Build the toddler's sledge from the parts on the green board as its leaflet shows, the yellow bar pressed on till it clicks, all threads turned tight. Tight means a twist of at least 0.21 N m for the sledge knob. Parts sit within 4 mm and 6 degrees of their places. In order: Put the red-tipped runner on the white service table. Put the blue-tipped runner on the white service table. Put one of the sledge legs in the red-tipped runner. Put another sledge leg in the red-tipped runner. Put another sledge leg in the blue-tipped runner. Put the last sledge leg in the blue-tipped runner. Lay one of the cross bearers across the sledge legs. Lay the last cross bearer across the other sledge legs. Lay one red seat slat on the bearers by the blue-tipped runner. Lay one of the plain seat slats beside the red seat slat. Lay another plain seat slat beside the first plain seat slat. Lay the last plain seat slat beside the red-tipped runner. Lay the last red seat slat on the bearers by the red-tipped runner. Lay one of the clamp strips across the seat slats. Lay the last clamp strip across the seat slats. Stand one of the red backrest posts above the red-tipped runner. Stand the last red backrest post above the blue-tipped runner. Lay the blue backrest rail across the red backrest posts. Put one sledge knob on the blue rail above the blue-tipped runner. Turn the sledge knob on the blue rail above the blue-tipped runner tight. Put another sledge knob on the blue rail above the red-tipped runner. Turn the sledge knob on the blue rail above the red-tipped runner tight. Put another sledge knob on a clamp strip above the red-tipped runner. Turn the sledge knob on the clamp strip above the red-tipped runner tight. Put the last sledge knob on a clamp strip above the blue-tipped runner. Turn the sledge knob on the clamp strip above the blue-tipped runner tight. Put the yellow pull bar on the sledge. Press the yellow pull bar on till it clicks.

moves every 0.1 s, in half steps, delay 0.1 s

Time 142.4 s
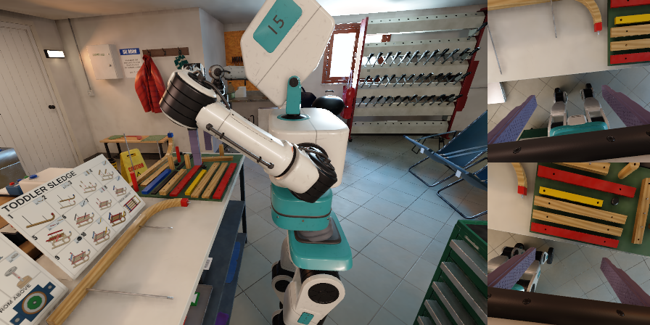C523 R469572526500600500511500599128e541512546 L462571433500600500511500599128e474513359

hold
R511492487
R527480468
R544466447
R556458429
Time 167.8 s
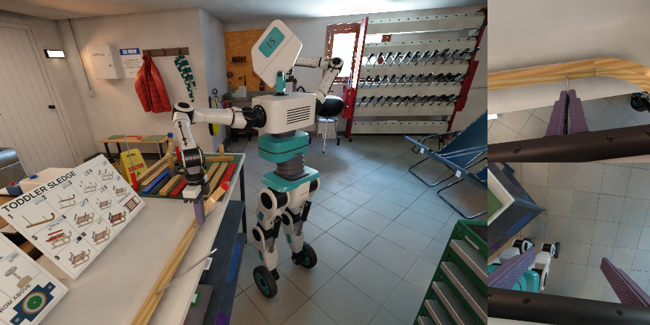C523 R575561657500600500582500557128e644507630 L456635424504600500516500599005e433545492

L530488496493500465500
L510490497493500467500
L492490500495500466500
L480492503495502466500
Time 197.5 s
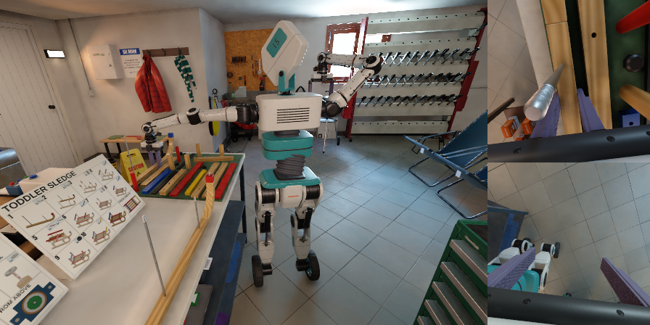C523 R626561635500600500600500510128e673507578 L352647583500600500598500482032e425566582

L500500500
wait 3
L500500500500500500510
L500500500500500500509
hold
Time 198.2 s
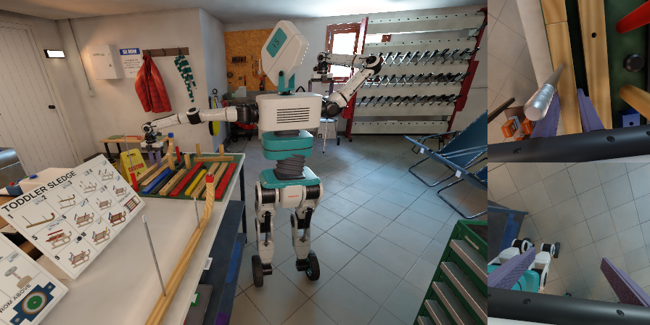C523 R626561635500600500600500510128e673507578 L352647583500600500598500482032e425565583

hold
L500498500
L500484500
L500468500
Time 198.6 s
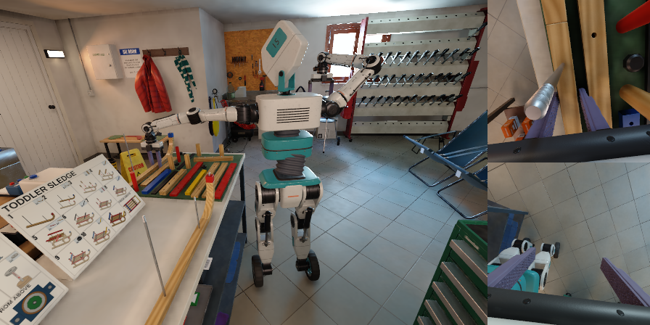C523 R626561635500600500600500510128e673507578 L352647583500600500598500482041e425565583

L500460500
L500462500
L500478500
hold
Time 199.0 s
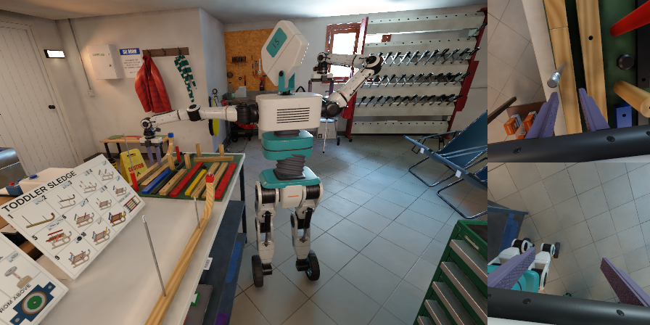C523 R626561635500600500600500510128e673507578 L351639583500600500598500482041e426561585

hold
L500500500
L500488500
L500476500
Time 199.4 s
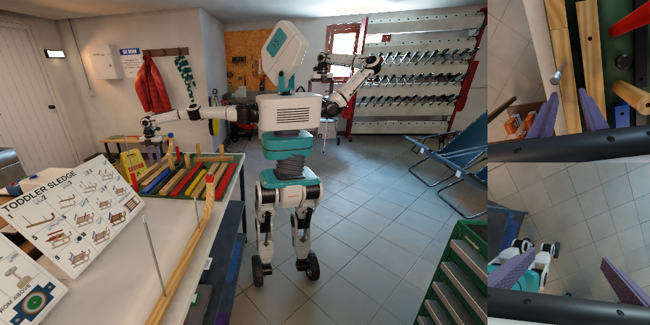C523 R626561635500600500600500510128e673507578 L351638583500600500598500482041e426560585

L500472500
L500474500
L501486499
hold
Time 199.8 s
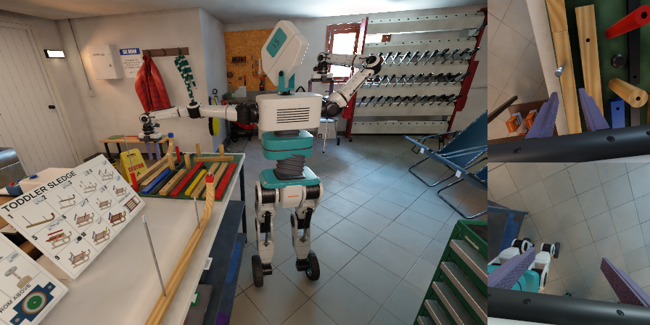C523 R626561635500600500600500510128e673507578 L351632583500600500598500482041e426557585

hold
hold
L499522499
L499544496500502500500
L497548494
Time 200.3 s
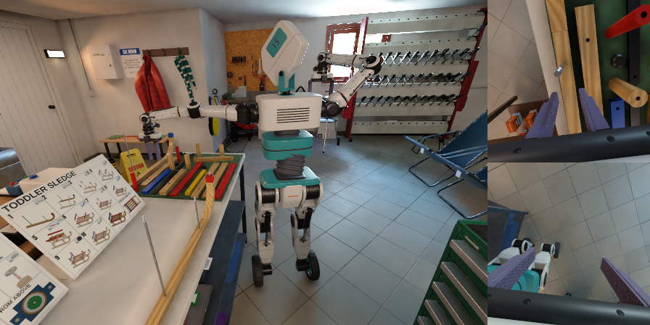C523 R626561635500600500600500510128e673507578 L352634583500600500598500482041e426558585

L499540496500502500500
L500532497
L500528500
L500528503
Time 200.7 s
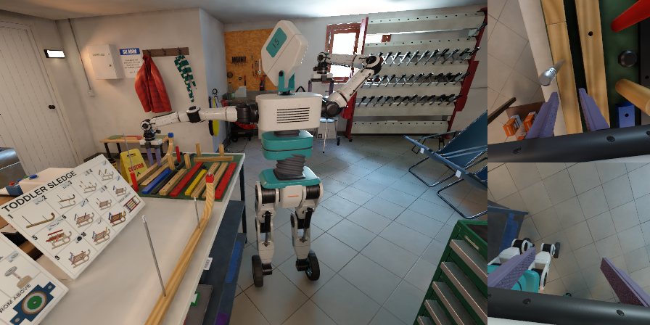C523 R626561635500600500600500510128e673507578 L351643582500600500598500481041e425564583

L500526500
L500514500
L499510499500500500460
hold
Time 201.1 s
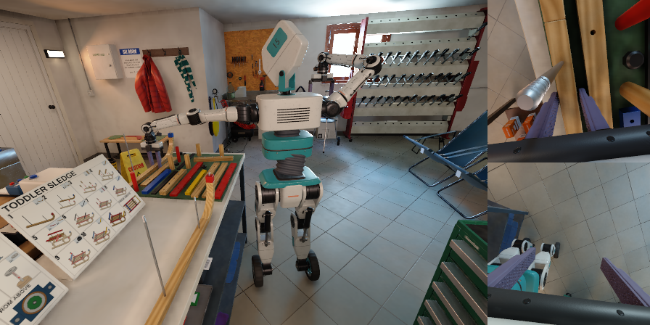C523 R626561635500600500600500510128e673507578 L351647583500600500598500481040e425567582

hold
hold
hold
hold
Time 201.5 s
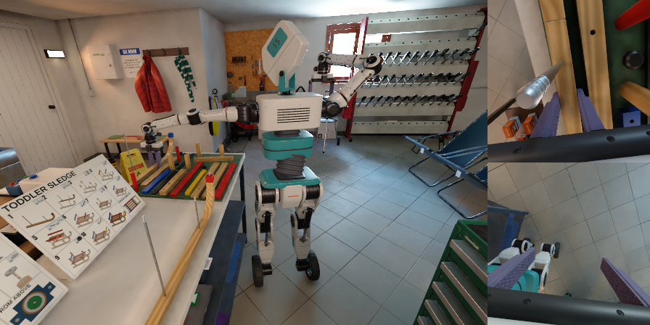C523 R626561635500600500600500510128e673507578 L351647583500600500598500481032e425567582

hold
hold
L497504500
hold
hold
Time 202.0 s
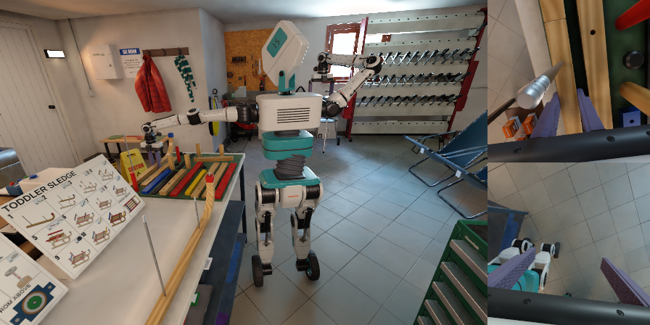C523 R626561635500600500600500510128e673507578 L351647583500600500598500481032e425567582

hold
L500502500
hold
hold
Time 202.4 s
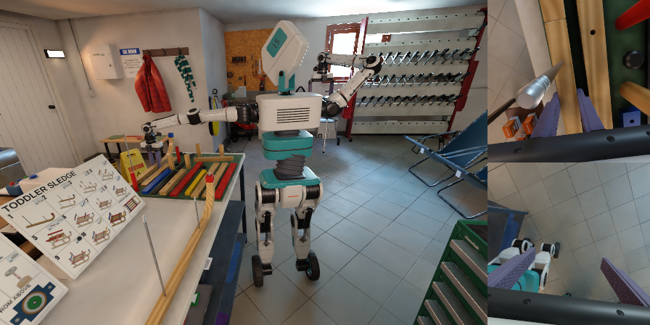C523 R626561635500600500600500510128e673507578 L351647583500600500598500481032e425566582

hold
L500500500
hold
hold
hold
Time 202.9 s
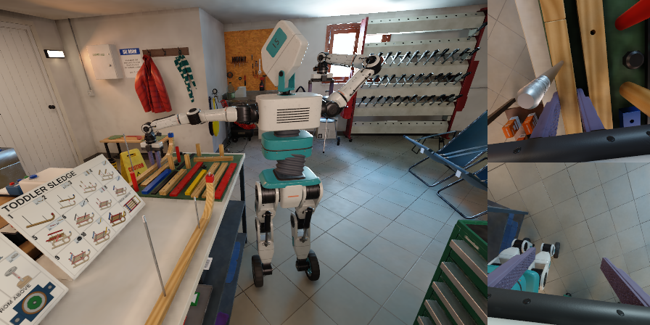C523 R626561635500600500600500510128e673507578 L351647583500600500598500481032e425566583

L500500500500500500510
L500500500500500500509
hold
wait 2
L500486500
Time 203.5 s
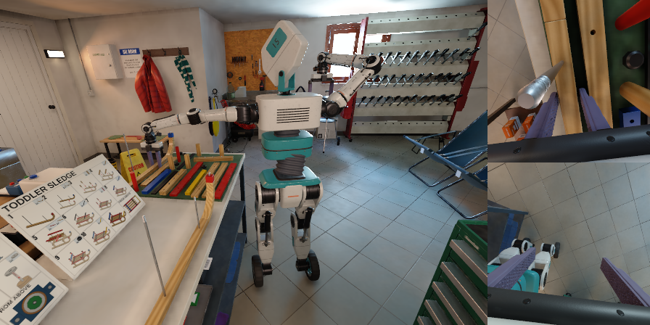C523 R626561635500600500600500510128e673507578 L351647583500600500598500481041e425566583

L500470500
L500462500
L500462500
L500476497
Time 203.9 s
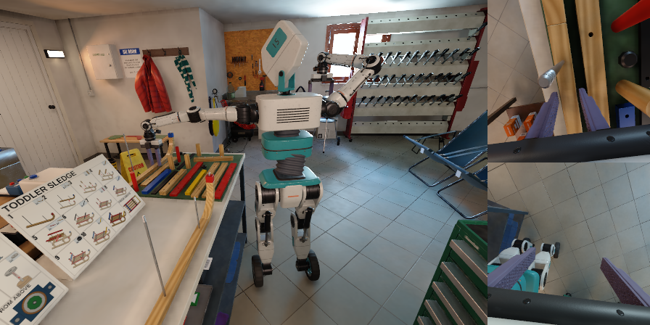C523 R626561635500600500600500510128e673507578 L351642583500600500598500481041e426563584

hold
L500500500
hold
L500498500
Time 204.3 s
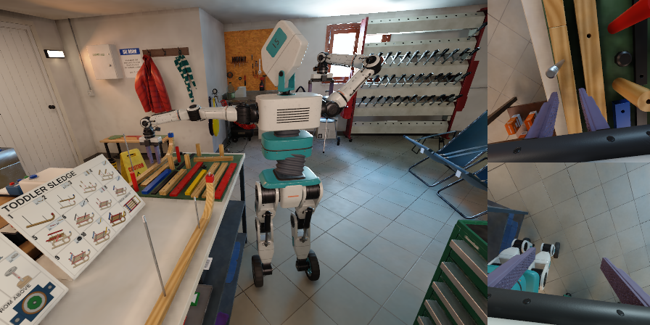C523 R626561635500600500600500510128e673507578 L351639583500600500598500481041e426561585

L500484494
L499466490
L499460490
L499464490499498499500
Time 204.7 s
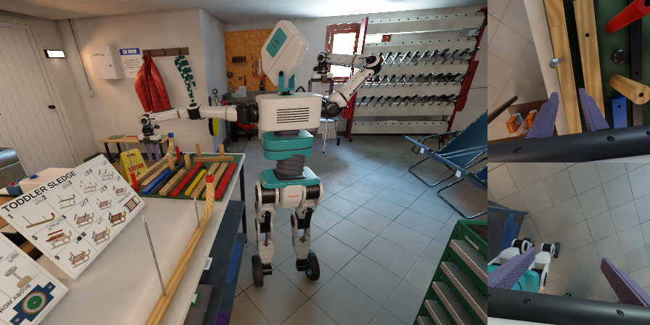C523 R626561635500600500600500510128e673507578 L351633581500600500598500481041e426559585

L500480494
hold
L500500500
hold
L500502500
L501520501
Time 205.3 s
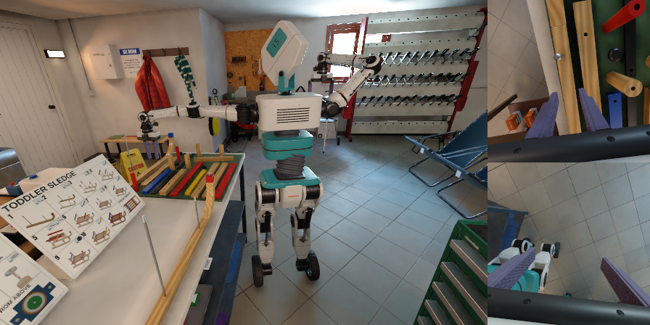C523 R626561635500600500600500510128e673507578 L351630580501600499598499482041e426557584

L501542504503500500500
L500546506
L501540504
L500534503
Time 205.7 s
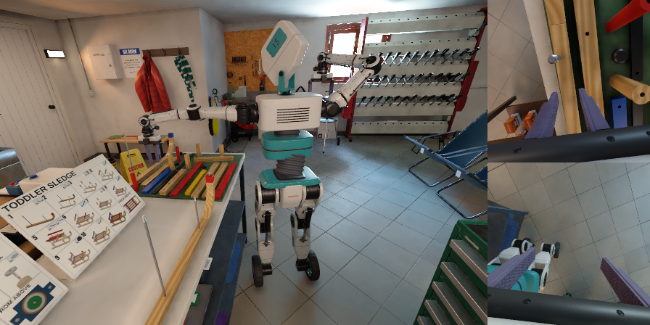C523 R626561635500600500600500510128e673507578 L351637581501600501598499482041e425561584

L501530501
L500528500
L499526501
L500516500
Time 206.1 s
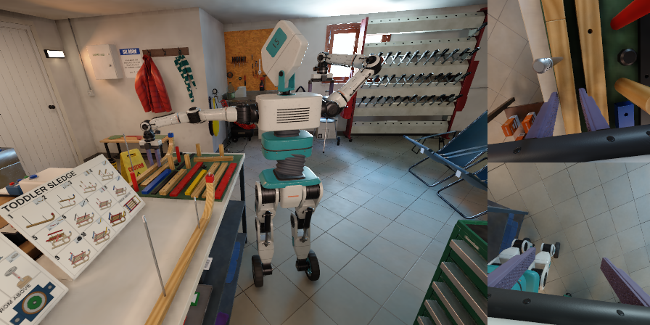C523 R626561635500600500600500510128e673507578 L351644581501600500598499482041e425565583

hold
hold
L500500500500500500460
hold
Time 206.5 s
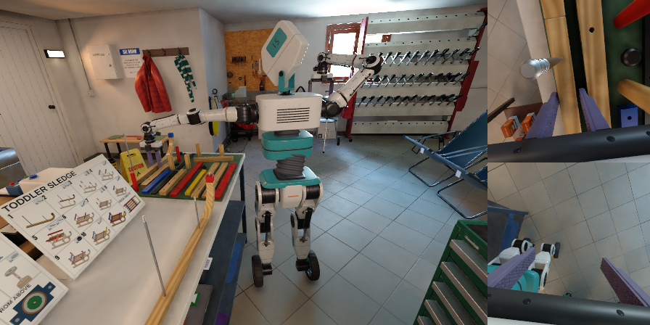C523 R626561635500600500600500510128e673507578 L351646581500600501598500482041e425566582

hold
hold
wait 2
L500476500e503480506
L500454500e504462510
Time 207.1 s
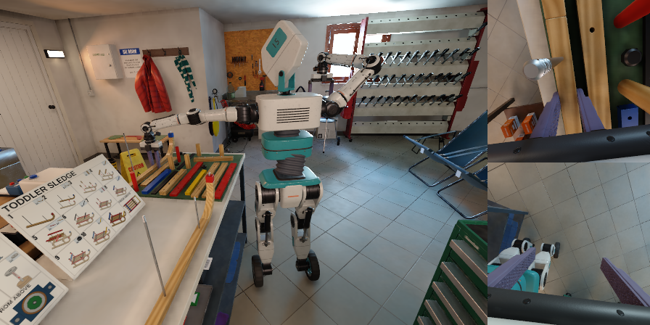C523 R626561635500600500600500510128e673507578 L351646581500600501598500482032e425566582

L501444501500500500500e506464511
L501448499
L500468500
hold
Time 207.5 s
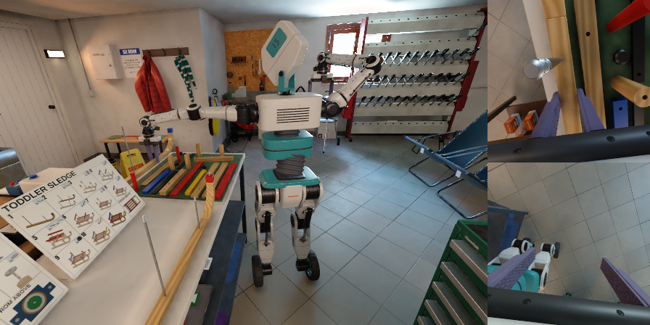C523 R626561635500600500600500510128e673507578 L351636581500600500598500482032e426559585

hold
hold
L500464500
L504432496
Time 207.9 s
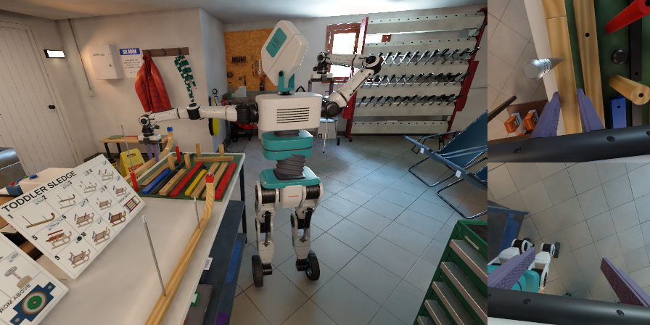C523 R626561635500600500600500510128e673507578 L351634581501600500598499482032e426559585

L519410485
L533402471
L550406454500498500500e531434540
L563416441e533438537
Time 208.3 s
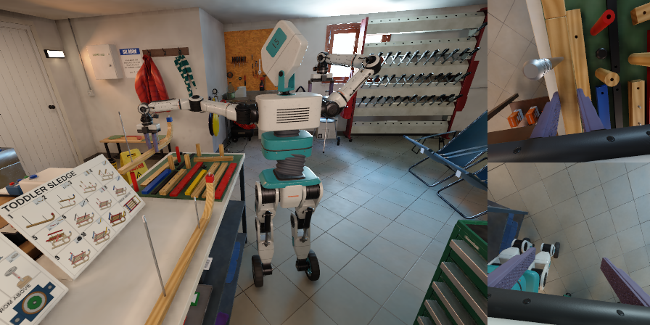C523 R626561635500600500600500510128e673507578 L356615576500600501598500482032e429548590

L569420436e532446530
L570422434497498497500e529454522
L574434430497496497500e525460514
L579450426e522468512
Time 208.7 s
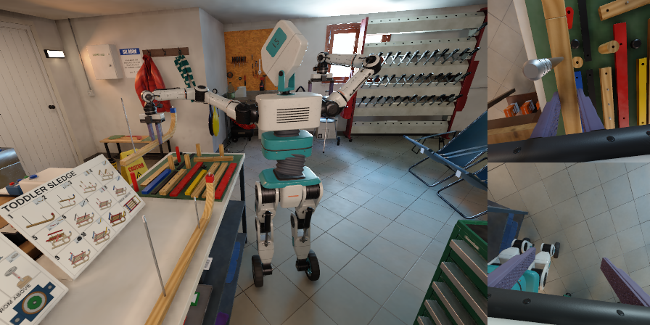C523 R626561635500600500600500510128e673506578 L371598562500600502599500483032e436536597

L583470422499498499500e517478509
L586488419e513482504
L587504418500496497500
L586516419
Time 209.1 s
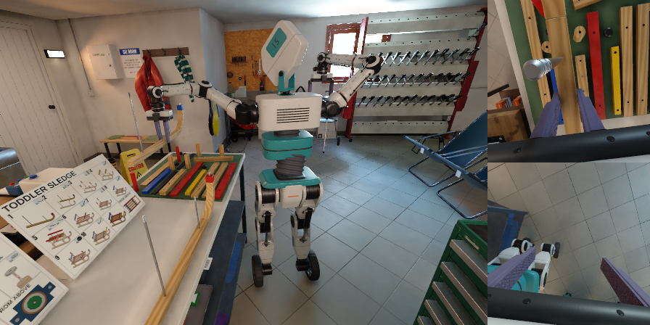C523 R626561635500600500600500510128e673507578 L389593545499600502599501484032e441529598

L577544427
L567570437499498499500
L560584444499496499500
L553588448
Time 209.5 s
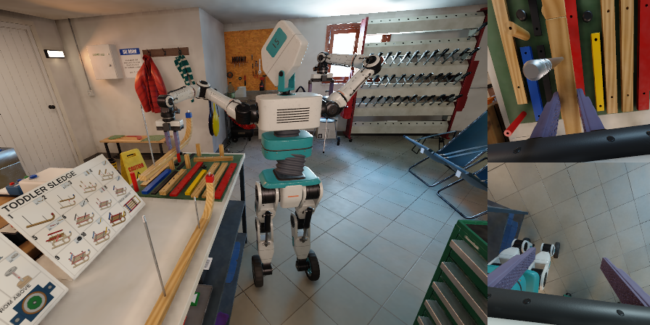C523 R626561635500600500600500510128e673507578 L405605529500600502599501485032e439529596

L543574458e484484460
L536556468e501434438
L533548474e510416418
L530546474e510428407
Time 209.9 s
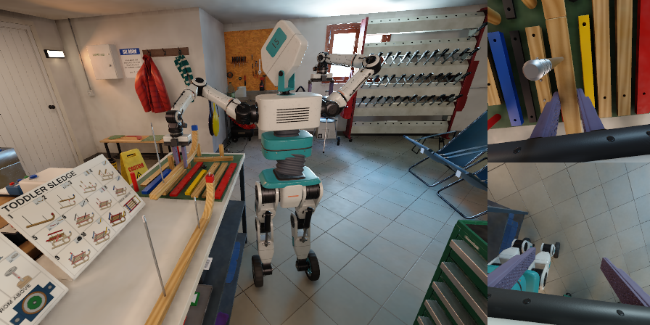C523 R626561635500600500600500510128e673507578 L414622521500600502599500486032e436524586

L526544475501498499500e508444405
L519532485e505468431
L507512493e502488470
L501498499
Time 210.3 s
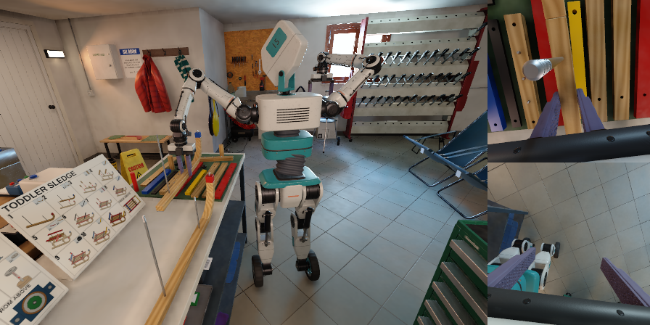C523 R626561635500600500600500510128e673507578 L419631516501600502599500487032e437512568

hold
hold
hold
B500500499
B500500493
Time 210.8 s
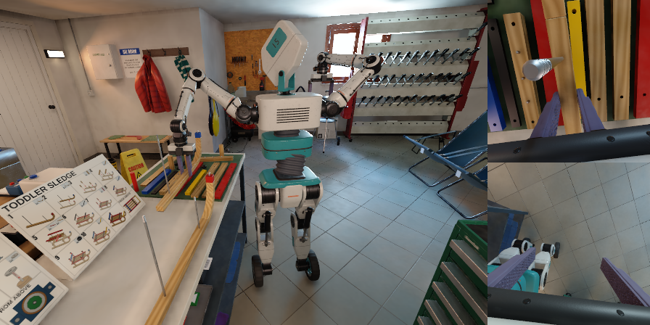C523 R626561635500600500600500510128e673507578 L419631516501600502599500487032e437512567

B500500486
B500500486
B499500493
B492500499
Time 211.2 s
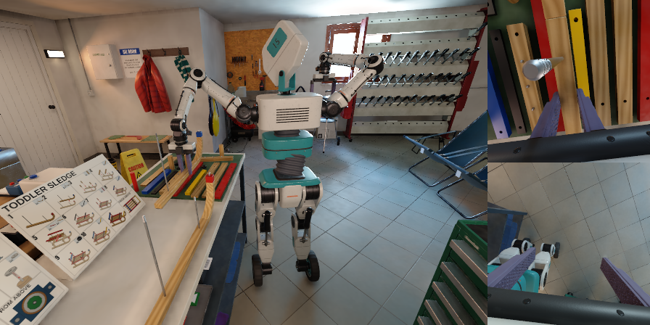C523 R629561633500600500600500506128e674507575 L418630521501600502599500484032e438512571

B482500501
B472500500
B463500500
B454500500
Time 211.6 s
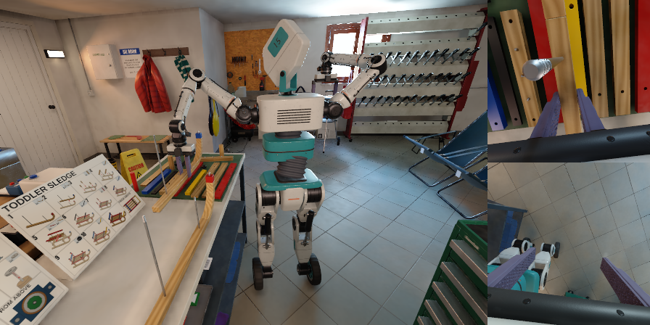C523 R629561624500600500600500506128e675507567 L419630512501600502599500484032e438512564

B447500499
B442500499
B438500499
B436500500
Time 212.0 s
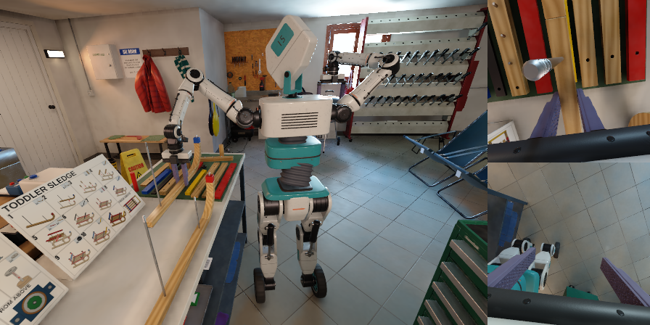C523 R631561599500600500600500506128e676507544 L420630488501600502599500484032e440512542

B435500500
B435500500
B438500499
B442500499
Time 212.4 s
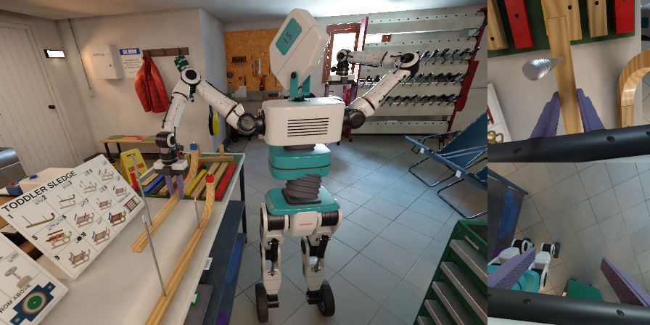C523 R633561570500600500600500506128e678507515 L422630458501600502599500484032e442512512

B448500499
B454500500
B462500500
B471500500
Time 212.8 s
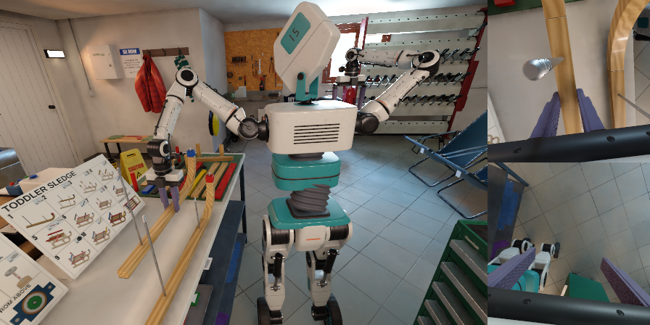C523 R634561547500600500600500506128e679507491 L423631436501600502599500483032e443512489

B481500500
B491500500
hold
hold
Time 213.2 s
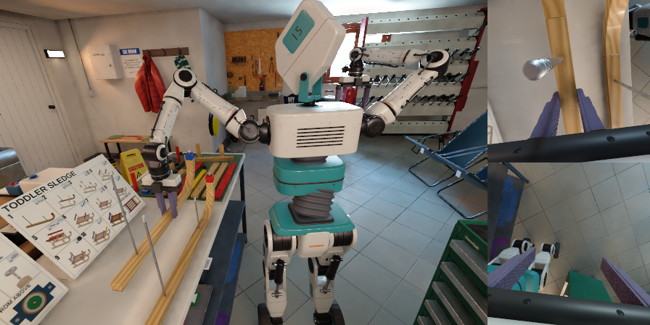C523 R635561540500600500600500506128e680507481 L424630429501600502599500483032e444512479

hold
hold
L476484488
L447472477
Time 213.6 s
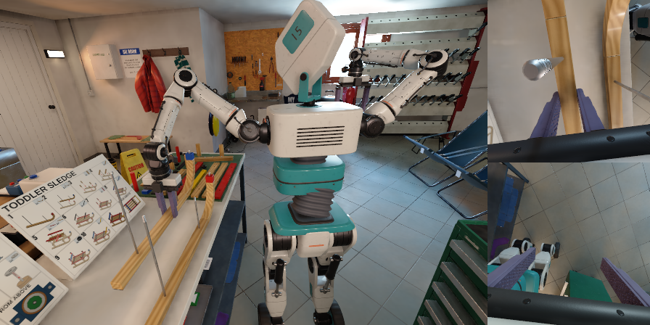C523 R635561540500600500600500506128e680507482 L423630429501600502599500483032e444512480

L424470467
L411478460
L411510460e460560476
L420548462497500503500e455578471
